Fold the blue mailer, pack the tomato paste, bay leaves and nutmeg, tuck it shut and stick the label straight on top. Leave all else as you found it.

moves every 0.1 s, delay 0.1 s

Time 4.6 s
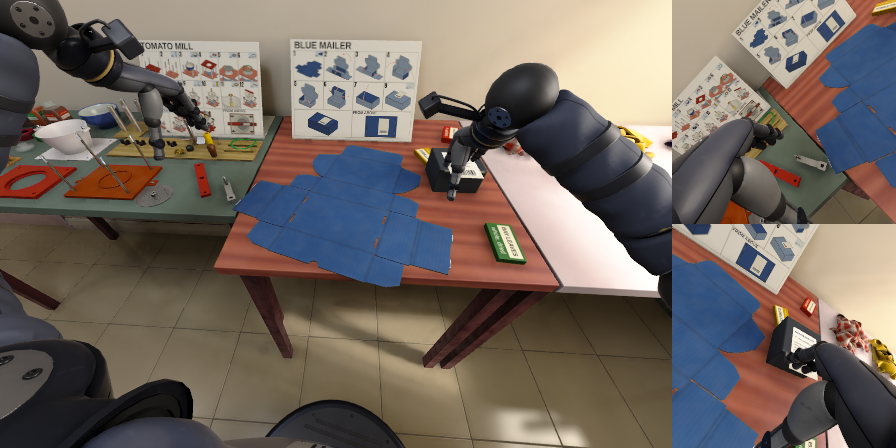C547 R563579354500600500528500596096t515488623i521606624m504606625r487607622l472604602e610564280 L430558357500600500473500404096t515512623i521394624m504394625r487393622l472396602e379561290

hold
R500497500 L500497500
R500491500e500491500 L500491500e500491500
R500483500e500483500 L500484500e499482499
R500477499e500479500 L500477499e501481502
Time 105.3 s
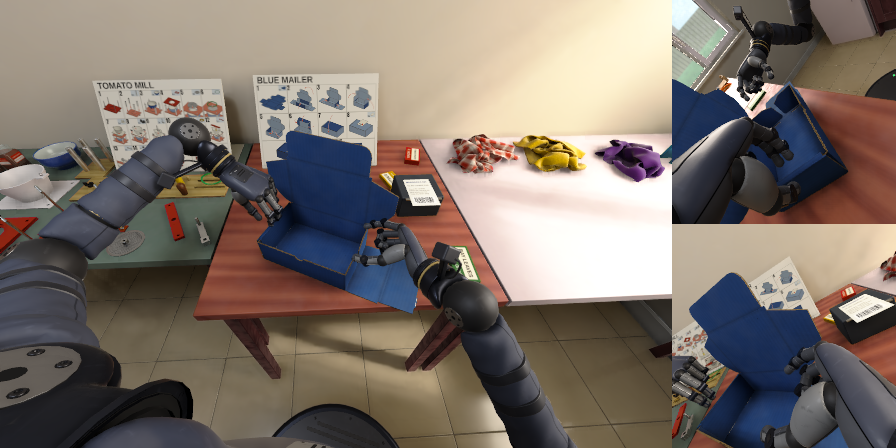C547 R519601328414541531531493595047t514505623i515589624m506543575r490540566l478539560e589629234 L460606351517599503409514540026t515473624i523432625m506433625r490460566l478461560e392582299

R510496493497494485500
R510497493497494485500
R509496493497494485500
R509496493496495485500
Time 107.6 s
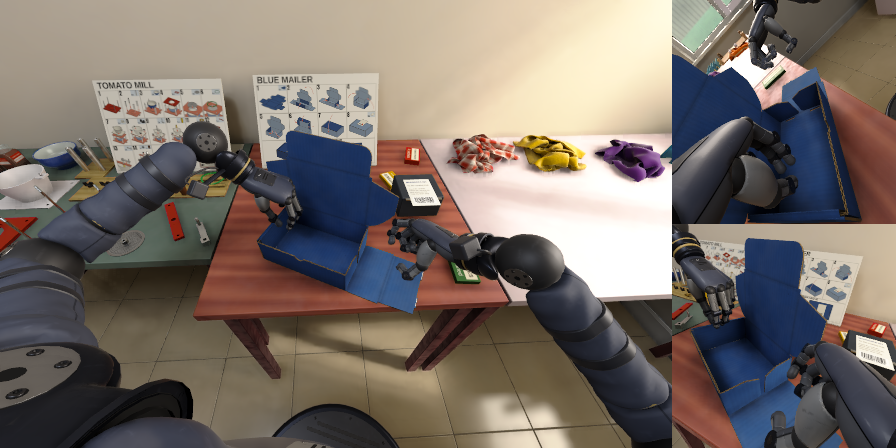C547 R532604321445583504479482596027t516517607i516575608m506543575r490540566l478539560e613609246 L474605346506600502400506505008t515465624i523440625m506443626r490460566l478461560e391581299

R508505497504485491500t500501500i500499500m500500499r499500500l501500500 L520516493498483503500t500495500i500505500m500505500
R508505498505486491500m499500500 L518524494499485503500t500495500i500505500m500505500
R508504498505486491500i500501500m500500501r500500501 L512531496499491502500t500495500i500505500
R508505497504485491500i500501500 L505533498500496501500t500496498i500503499m500503498r500500499
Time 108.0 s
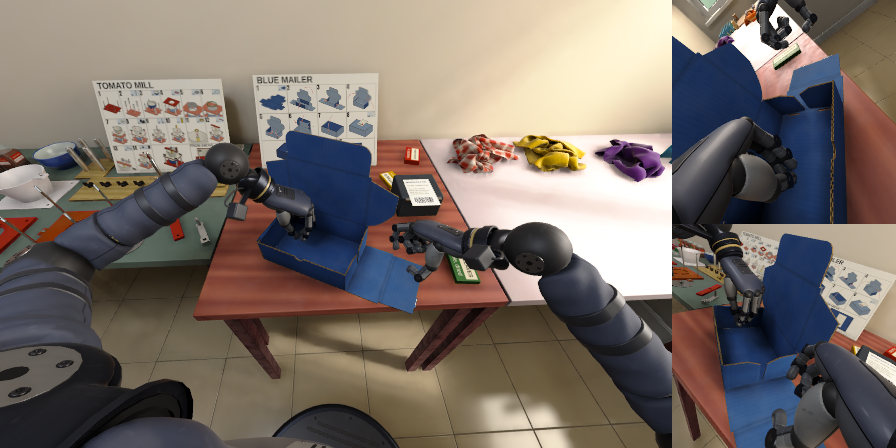C547 R536606320456590499456480587024t516519606i516574608m506543574r490540566l479539559e618603247 L482613343500600500402500482000t515460625i523446626m506449626r490460566l478461560e393584299

R508505497504485491500 L500529500t501485494i499507497m500507496r500499498l501500498
R507505497505486491500 L499522500t502482492i498508496m499509495r500500497
R507506497505486491500 L500516500t501492498i499503499m500504499r500500497l501499497
R508507497504485491500 L500512499t500498500i499501500m500501500r500500497l501500497
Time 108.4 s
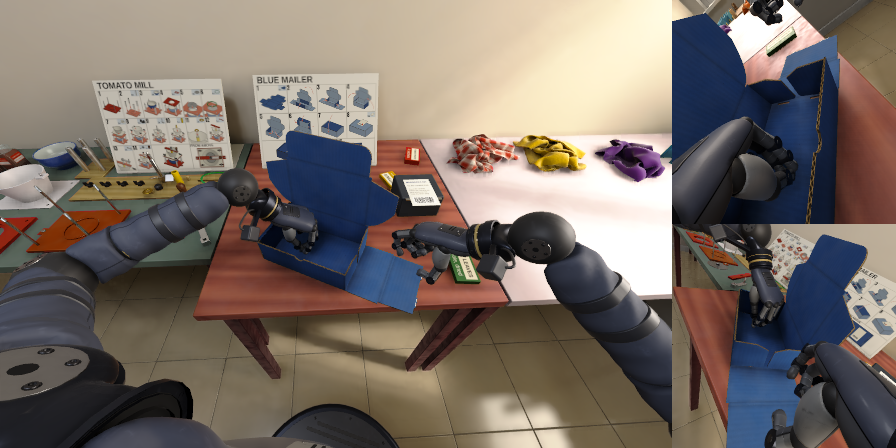C547 R540609318472596497432482572025t516519607i516574607m506543574r490540566l479539560e620598249 L482626343500600500402500480000t515456623i524449625m506450625r490460564l479461557e393588297

R508506498505485491500 L500510500r500500497
R508507498505486491500 L500509500t500497499r500500497l500500498
R508510498504486491500 L500511500t500491497i499504499m499504498r500499498l500499499
R508512500504486491500 L500514500t502479491i498510496m499510495
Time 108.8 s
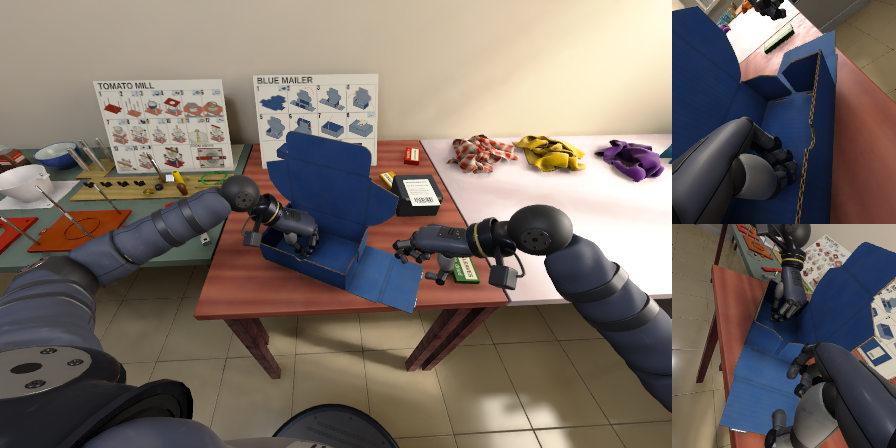C547 R544612318484599499418488556025t516519607i516574607m506543574r490540566l479539560e621597251 L482628343500600501402500480000t516458624i523448625m506450625r490460561l479461555e393589297

R507518503504487492500 L500515500t504468483i496516492m498515490r500499499l500499499
R505523505503490494500 Lm498514491r500499498l500499498
R503524507501495496500 Lt503472486i496512494m498511493
R502520508 Lt503471485m498511493r500499498l500499498
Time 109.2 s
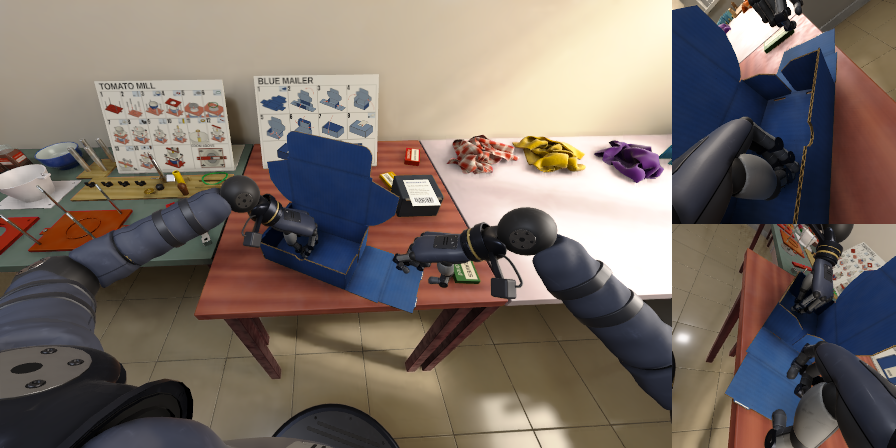C546 R547620319495600502409494540025t516519607i516574607m506543574r490540566l479539560e620597253 L482628344500600501402500480000t516455623i525452624m506453623r490459559l478459553e394589297

R502512505 Lr500499498
Lt504470484i496512494
Ll500500499
R500501503 Lt503472485r500499499
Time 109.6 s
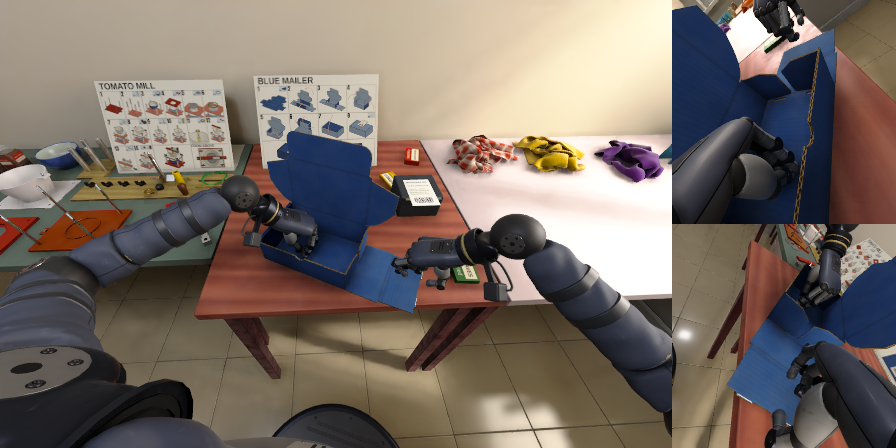C546 R547624320496600502408495540025t516519607i516574607m506543574r490540566l479539560e619598252 L482628344500600501402500480000t516455623i526452624m506453623r490458557l478458552e393589297

R500502503 Lt502475487i494508496m498509494
R500508503 Lt502474487
R501515502 Lt502475488
R501516502 L501514500t502477489m498508496l501500501
R501514502 Lt502475488i497511495m498508495r499500501
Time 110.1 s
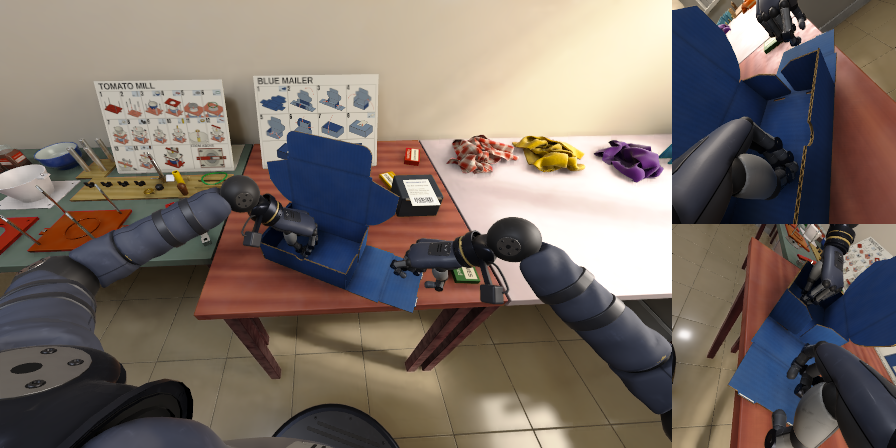C546 R547627320496600502408495540025t516519607i516574607m506543574r490540566l479539560e619599252 L482628344500600501402500480000t516455623i524451624m507454623r490457556l478458551e393589297

R500511502 Lt503472485i496513494m498510494
R499509502 Lt505472485i496513494m501510494r499500500
R498507502 Lr500500499l500500499
R498506503
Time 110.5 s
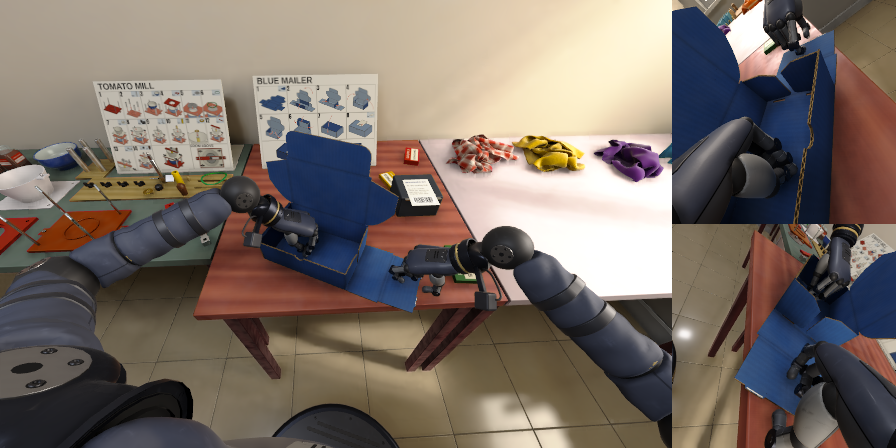C547 R547632320496600502408495540025t516519607i516574607m506543574r490540566l479539560e618601250 L483628343501600501402501480000t515451622i522452624m505454623r489457557l478458552e393590297

hold
hold
hold
R498502504
R496502506i499501501
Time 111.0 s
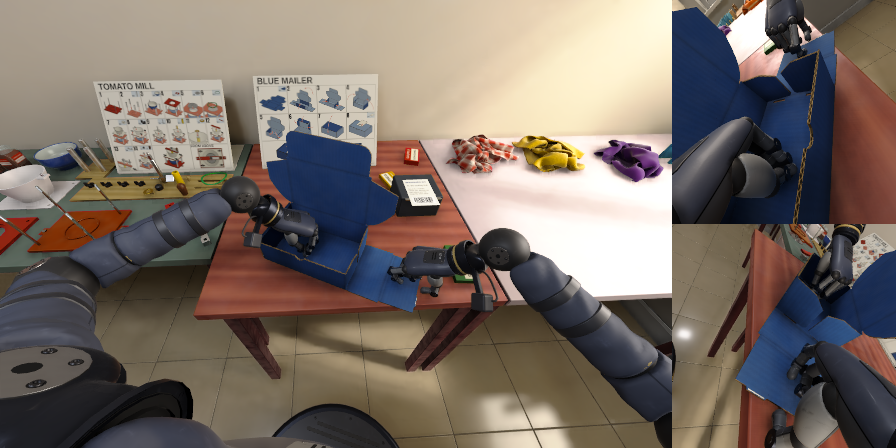C546 R547633320495600502409495540024t516519607i517574607m506543574r490540566l479539560e618601250 L483628343501600501402501480000t515451622i522452624m505454623r490457556l478458551e393590297

R494501506500500501500
R494500504501500502500i499502502
R496496503501500504500t500501500
R498491502502500506500i500501500
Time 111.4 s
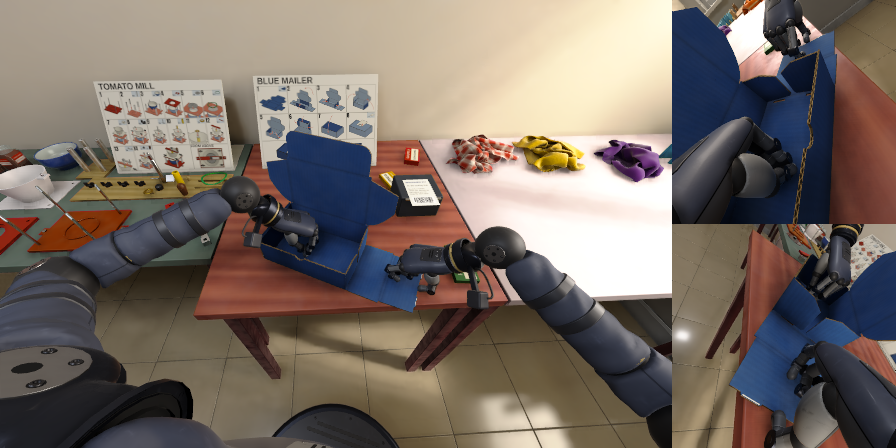C546 R545632322493600504409493540027t516517607i516575608m506543574r490540566l479539560e616602251 L483628343501600501402501480000t515451622i522452624m505454623r490457556l478458551e393590297

R498488502503500507500i500500499
R497488503504500508500t500503498
R496487503504500510500t501503498
R495486503504499511500t501504498
